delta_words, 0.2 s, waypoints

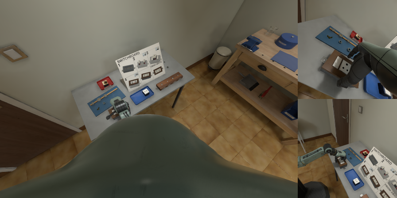R -247 821 370, 0 100 1, -56 0 83, 66, tips 20 -3 148, 21 110 150, 8 53 80, -14 50 70. Base. Camera 875, 0 87 49, 100 0 0

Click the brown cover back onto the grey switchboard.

R left 30 up 50 near 20 tipaway 3 tipleft 4 open 3t500500500i499505500m500499509r500499508 B500500499
